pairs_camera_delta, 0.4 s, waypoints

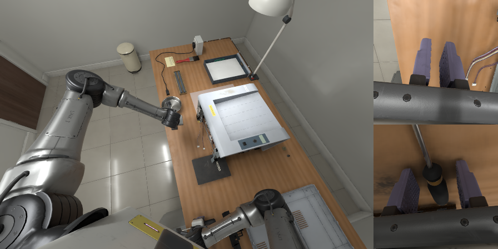R 82 525 650, 25 33 91, -23 -89 39, 50. L -67 -13 752, 3 7 100, 99 -11 -2, 15. Base. Head 24 66. Camera 826, 0 -41 -91

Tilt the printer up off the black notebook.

R: position x=+10 y=-44 z=-50 rotation rx=+6.4 ry=-2.8 rz=+0.2 | L: position x=+73 y=+123 z=-35 rotation rx=-4.9 ry=+3.9 rz=-12.5 | base forward=+0 left=+0 turn_left=+0.0 | head pan=-0.1 tilt=+0.0
